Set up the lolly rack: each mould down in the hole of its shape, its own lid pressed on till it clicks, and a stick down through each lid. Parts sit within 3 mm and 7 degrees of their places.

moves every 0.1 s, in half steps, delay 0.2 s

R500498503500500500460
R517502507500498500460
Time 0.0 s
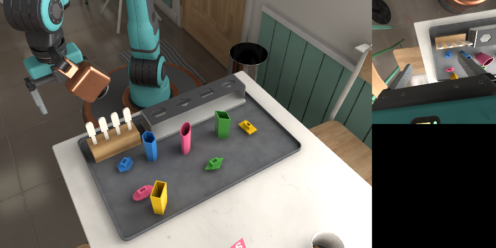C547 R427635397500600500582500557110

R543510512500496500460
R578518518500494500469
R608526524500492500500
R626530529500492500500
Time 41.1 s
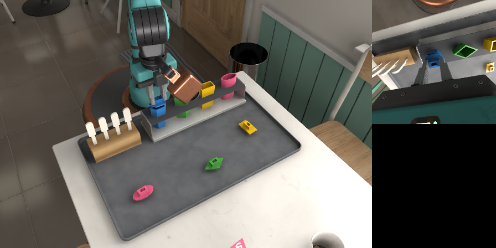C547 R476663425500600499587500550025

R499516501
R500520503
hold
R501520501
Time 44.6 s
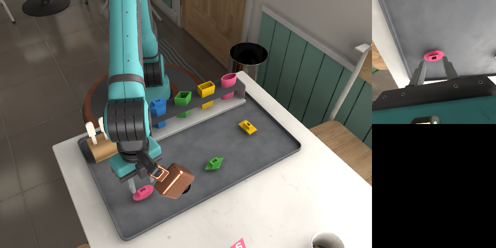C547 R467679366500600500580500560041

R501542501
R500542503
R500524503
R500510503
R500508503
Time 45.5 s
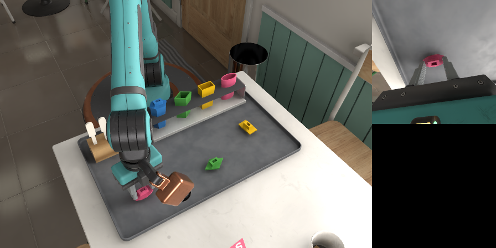C547 R467687366500600500580500560041

R500498503500500500475
hold
hold
hold
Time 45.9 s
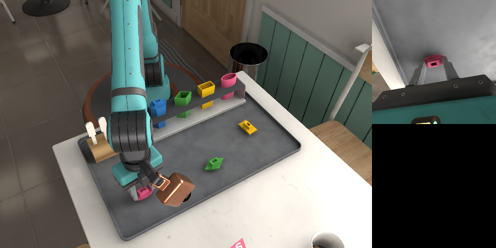C547 R468687366500600500580500560040

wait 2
R507480510
R514462522
R534444550500502500500
R551440575500504500500
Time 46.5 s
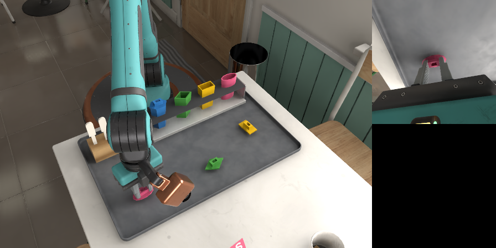C547 R468686367500600500580500560025

R564444596
R571450603500504500500
R571456606501504499500
R572460607501504499500
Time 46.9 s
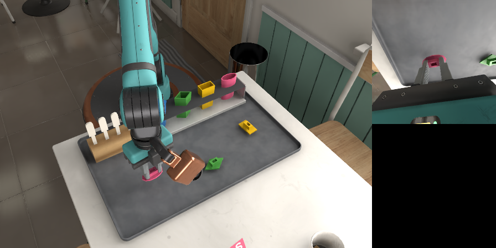C547 R475678377500600499581501559025

R572464607501504499500
R575466607500504500500
R575468607501504499500
R575470607501504499500
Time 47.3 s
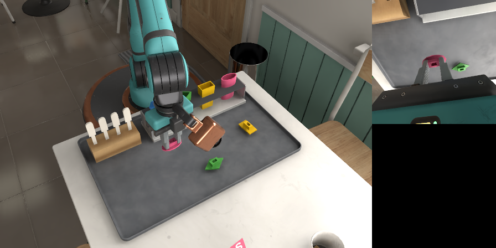C547 R489670398500600500582500557025

R573472609501504499500
R575474610501504499500
R575474610500504500500
R576474609501506499500
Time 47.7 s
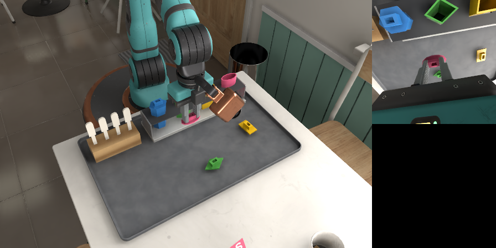C547 R502665416499600500584501555025

R575478610
R573480609501504499500
R573482609500504497500
R574484606
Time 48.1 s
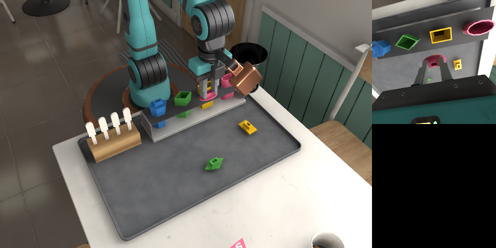C547 R513662433499600500585501553025

R562488590501504499500
R546494566
R526498538
hold
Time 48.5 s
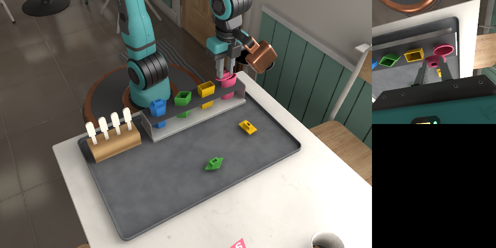C547 R527659453500600499586501551025

hold
hold
hold
hold
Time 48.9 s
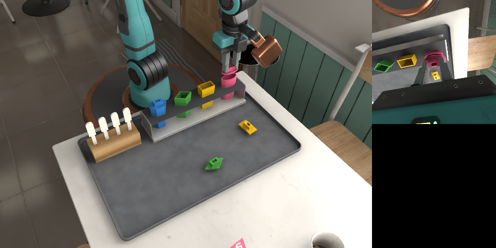C547 R529659456500600500586500550025

hold
hold
R497498500
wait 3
R499512501499502499500
R500524500
R500530500
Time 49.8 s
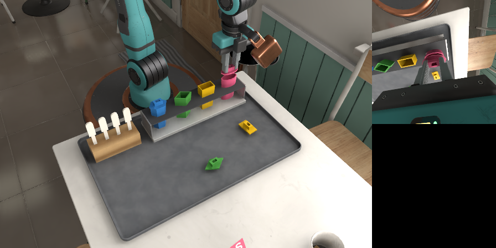C547 R529659456500600500586500550025

R499526501
R499520501
R499516501
R499516501
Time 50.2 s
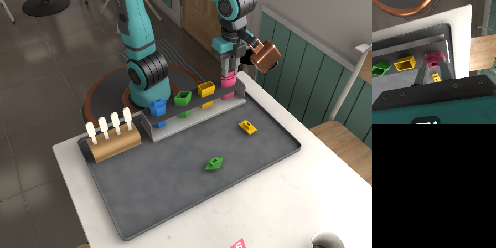C547 R529664455500600500587500549025

R499520501
R499522501
hold
hold
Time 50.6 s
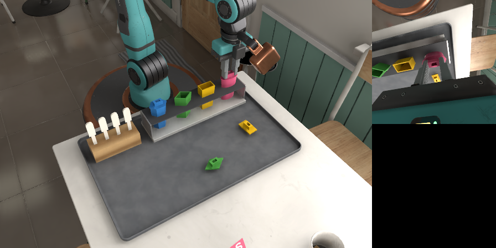C547 R529665455501600500587500550025

R499508501
R499500501500500500516
R499498501
hold
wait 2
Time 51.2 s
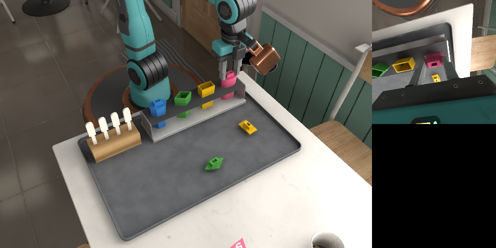C547 R529665455500600500587500549041

hold
R502480493500498500500
R507468481500496500500
R520476447500494500500
R531500415500494500488
